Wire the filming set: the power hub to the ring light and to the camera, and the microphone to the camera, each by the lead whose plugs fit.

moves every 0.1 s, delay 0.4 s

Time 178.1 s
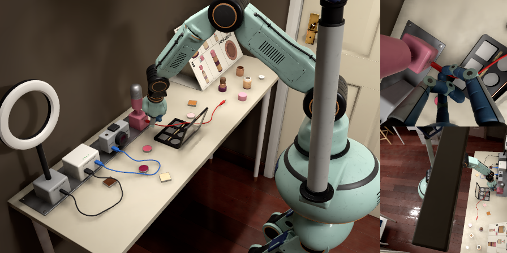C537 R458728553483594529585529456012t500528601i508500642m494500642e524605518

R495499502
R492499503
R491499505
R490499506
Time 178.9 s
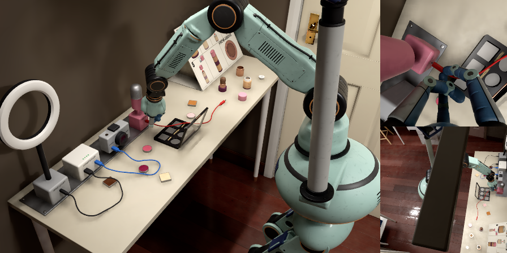C537 R456728554484594529585528456014t500528601i508505643m494505643e523606518

hold
hold
hold
hold
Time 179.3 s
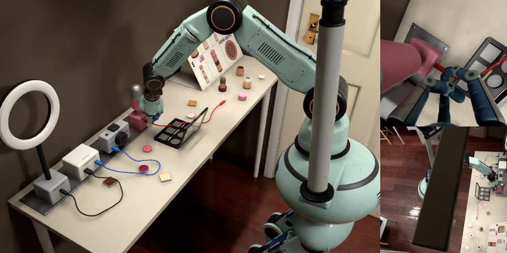C537 R455727554484594529585528455016t500528601i507507644m493507644e523607519

hold
R495500503
R500501500
R505502497
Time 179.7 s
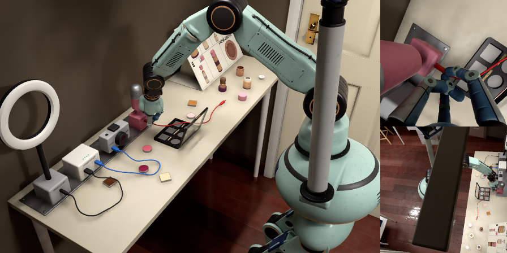C537 R455727554484594529585528455016t500528603i507507644m493507644e523607519

R507502495
R508501494
R507500495
hold
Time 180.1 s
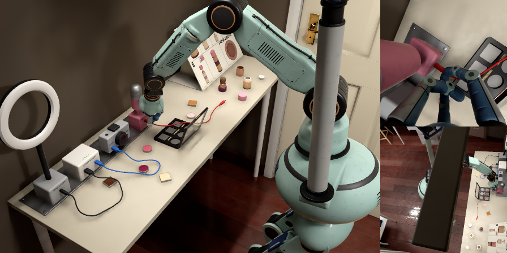C537 R456728554483594529585529455014t500528603i507503643m493504643e523606518

Rt500500498i484501492m515500491
Rt500499497
hold
hold
